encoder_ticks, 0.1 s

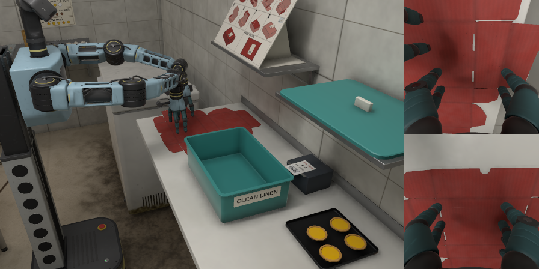R joints 87 14 -97 64 91 -82 -39, 558 -61 899, 0 0 -100, 0 100 0, 102, tips 19 -59 131, 19 59 131, -19 59 131, -19 -59 131. L joints 94 -3 -128 32 -56 70 119, 635 71 900, 8 -3 -100, 0 100 -3, 102, tips 19 59 131, 19 -59 131, -19 -59 131, -19 59 131. Torso joints 697. Base. Camera 209 -1389 1602, 29 83 -48, 94 -34 -1
3037,2206,941,2780,3080,1121,1600,102,19,-59,131,19,59,131,-19,59,131,-19,-59,131,3119,2015,595,2414,1415,2842,3402,102,19,59,131,19,-59,131,-19,-59,131,-19,59,131,697,0,0,2048

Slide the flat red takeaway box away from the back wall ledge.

3010,2202,933,2764,3064,1146,1591,102,19,-59,131,19,59,131,-19,59,131,-19,-59,131,3092,2009,586,2413,1403,2800,3410,102,19,59,131,19,-59,131,-19,-59,131,-19,59,131,697,0,0,2048
